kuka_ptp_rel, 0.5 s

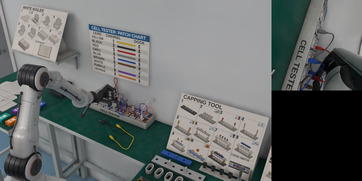R joints 3 20 116 52 -36 -94, 744 -166 79, 38 -81 -45, 91 42 0, 0, tips 24 51 153, 26 79 156, 9 64 89, -15 60 80, -31 59 73. Torso joints 380. Base. Camera -620 -691 983, 83 26 -49, 29 -96 -1

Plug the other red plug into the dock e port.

PTP_REL {A1 -0.03, A2 0.42, A3 1.03, A4 -1.17, A5 -1.27, A6 2.14}
